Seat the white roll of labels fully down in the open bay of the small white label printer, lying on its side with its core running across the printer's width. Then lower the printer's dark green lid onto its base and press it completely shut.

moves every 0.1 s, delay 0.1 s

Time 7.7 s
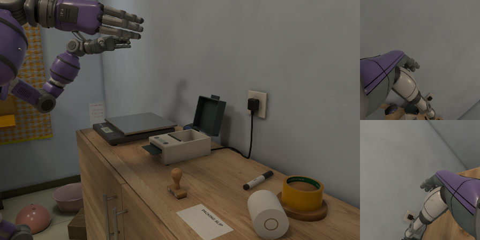C515 R465488424564518575575511434096t515488623i521606624m504606625r487607622e401539364 L431499568561508421421520442096t515512623i521394624m504394625r487393622e341562576

hold
Rm500498500
Ri498500500m500481499r500489501
Ri496500500m500456485r500458494
Ri495500500m502446462r502437467
Rm502461457r503451448
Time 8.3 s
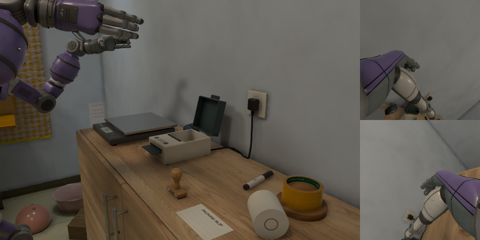C515 R465488424564518575575511434091t515488623i519605624m504582622r487588622e401539364 L431499568560508421421520442096t515512623i521394624m504394625r487393622e341562576

Ri498500500m502484470r502480459
Rr501497481
Rm500499494r500499493
Rm500500496r500500495
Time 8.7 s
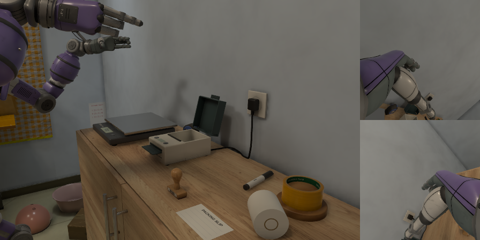C515 R465488424564518575575511434072t515488623i515605624m506544578r490540572e401539364 L431499568560508421421520442096t515512623i521394624m504394625r487393622e341562576

R501500499r500501496
R505501495501502501500
R513502489503504502500e502504502
R522505482506506503500e504508505
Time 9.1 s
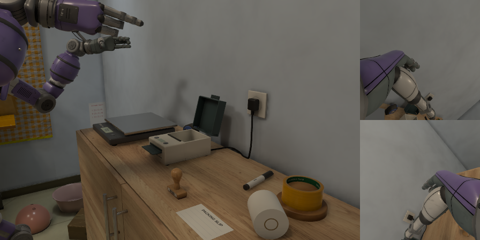C515 R466488423564518575574511434072t515488623i515606624m506544575r490540566e400539364 L431499568560508421421520442096t515512623i521394624m504394625r487393622e341562576

R531509475507509504500e505511506
R539516468508512505500e506512508
R545523464508514506500e507514510
R548532462508516508500e509516512
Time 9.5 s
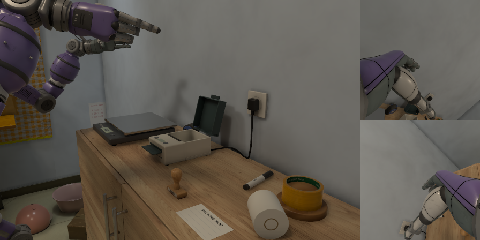C515 R478492413572515568564522427072t515488623i515606624m506544575r490540566e403543367 L431499568561508421421520442096t515512623i521394624m504394625r487393622e341562576

R552543462507517510500e512516515
R553553464505518512500e515516518
R551560469502518513500e516515520
R548568476498518514500e517514522
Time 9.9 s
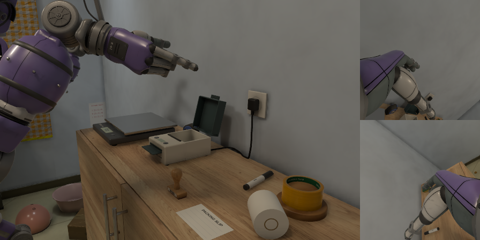C515 R500509396583520551542537417072t515488623i515606624m506544575r490540566e407550373 L431499568561508421421520442096t515512623i521394624m504394625r487393622e341562576

R543569484495516514500e518513523
R537568491492514514500e519511525
R531563497490512513500e519509525
R526557502487510512500e518506525
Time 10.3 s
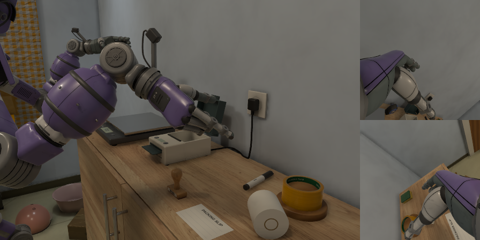C515 R519539387587540530514538409072t515488623i515606624m506544575r490540566e415555383 L431499568561508421421520442096t515512623i521394624m504394625r487393622e341562576

R522550505485508511500e518504525
R518538507485506509500
R514530508486505507500
R511521507487504506500
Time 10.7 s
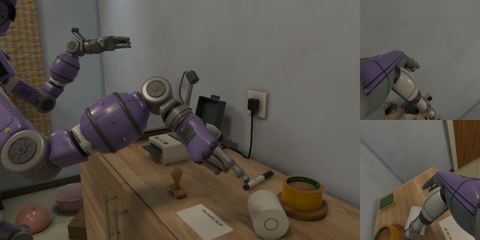C515 R528561388581558510498520402072t515488623i515606624m506544575r490540566e422557393 L431499568561508421421520442096t515512623i521394624m504394625r487393622e341562576

R508515507489502504500
R506509505491501503500
R503506504494501502500
hold
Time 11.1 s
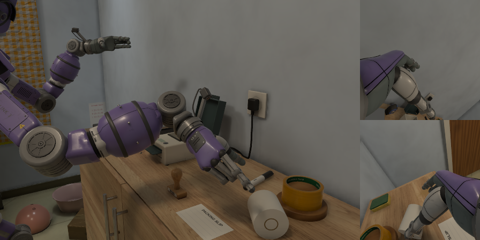C515 R532568390577564497493503400072t515488623i515606624m506544575r490540566e427557399 L431499568561508421421520442096t515512623i521394624m504394625r487393622e341562576

R500501500499500500500
hold
hold
R501500500
R504503500
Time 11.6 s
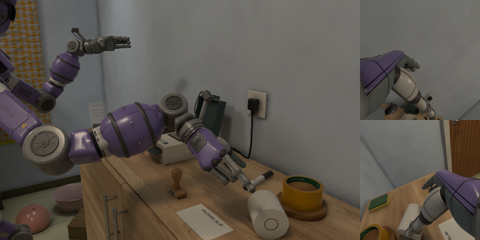C515 R532569391576564494493500400072t515488623i515606624m506544575r490540566e427557400 L431499568561508421421520442096t515512623i521394624m504394625r487393622e341562576

R509507500
R515512500
R519518500
R519521500
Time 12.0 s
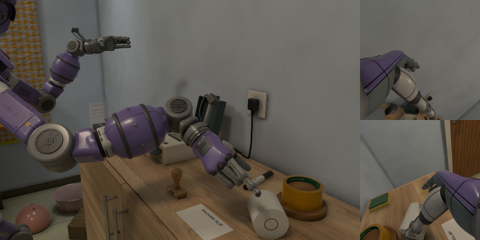C515 R536572391576564494493500400072t515488623i515606624m506544575r490540566e429556403 L431499568561508421421520442096t515512623i521394624m504394625r487393622e341562576

R517522500
R511519500
R506517500
R503512500
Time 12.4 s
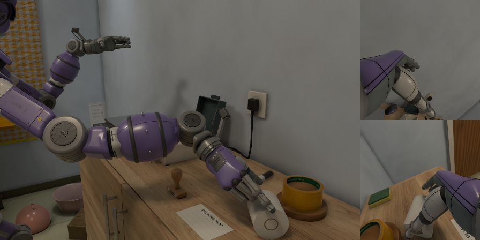C515 R543580390576564494493500400072t515488623i515606624m506544575r490540566e434554411 L431499568561508421421520442096t515512623i521394624m504394625r487393622e341562576

R502507500
hold
R500501500
hold
